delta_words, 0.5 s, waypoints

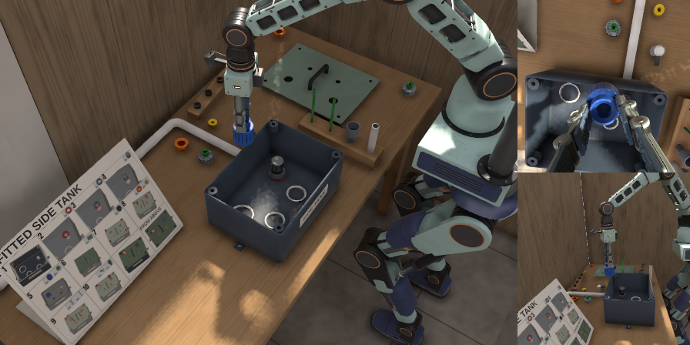R -48 1059 1033, 0 100 1, 20 0 98, 37. Base. Camera 1324, -1 78 63, 100 1 0

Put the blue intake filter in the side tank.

R left 8 down 48 near 106 ccw 11 close 9
